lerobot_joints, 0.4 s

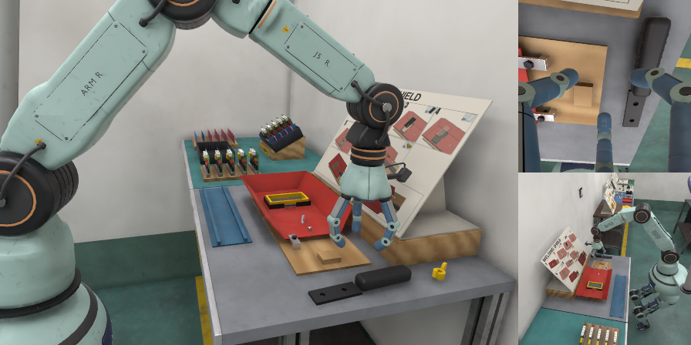R joints 21 25 89 5 55 106, 485 -186 70, 0 0 -100, -63 -78 0, 62, tips 0 -39 147, 33 20 147, -34 19 147. Torso joints 180. Base. Camera 29 -589 390, 48 82 -32, 87 -50 1
{"j1.pos": 20.7, "j2.pos": 25.5, "j3.pos": 89.2, "j4.pos": 4.5, "j5.pos": 55.1, "j6.pos": 105.9, "grip.pos": 44, "thumb_x.pos": 0.0, "thumb_y.pos": -39.3, "thumb_z.pos": 146.7, "index_x.pos": 33.4, "index_y.pos": 19.7, "index_z.pos": 146.9, "middle_x.pos": -34.0, "middle_y.pos": 19.2, "middle_z.pos": 146.7, "t1.pos": 180.0, "forward.pos": 0.0, "left.pos": 0.0, "turn_left.pos": 0.0}

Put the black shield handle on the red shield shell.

{"j1.pos": 25.5, "j2.pos": 27.9, "j3.pos": 86.8, "j4.pos": 5.6, "j5.pos": 55.4, "j6.pos": 131.7, "grip.pos": 44, "thumb_x.pos": 0.0, "thumb_y.pos": -39.2, "thumb_z.pos": 146.7, "index_x.pos": 33.4, "index_y.pos": 19.8, "index_z.pos": 146.8, "middle_x.pos": -34.1, "middle_y.pos": 19.2, "middle_z.pos": 146.7, "t1.pos": 180.0, "forward.pos": 0.0, "left.pos": 0.1, "turn_left.pos": 0.0}
